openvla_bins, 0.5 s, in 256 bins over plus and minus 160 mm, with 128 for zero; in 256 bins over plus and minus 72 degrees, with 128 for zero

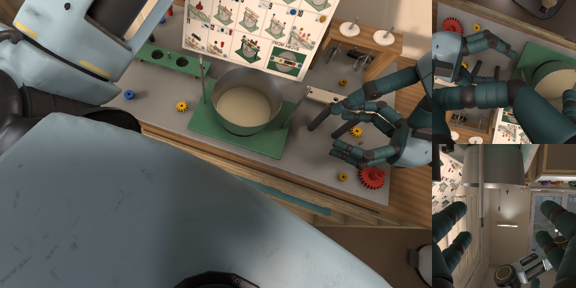R 261 -28 411, -84 -28 46, -44 85 -29, 73, tips 18 -45 131, 19 44 131, -19 44 131, -19 -45 131. L 245 -30 280, 2 36 93, -100 -3 3, 18, tips 13 -42 87, 19 -75 127, -19 -75 127, -19 75 127. Base. Head 35 69. Camera 1407, 0 -36 -93

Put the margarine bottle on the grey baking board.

128 128 128 128 128 128 166 128 128 128 128 128 128 128 128 128 128 128 128 122 116 102 128 126 122 118 130 180 167 128 139 131 128 139 131 128 117 131 128 128 128 128 128
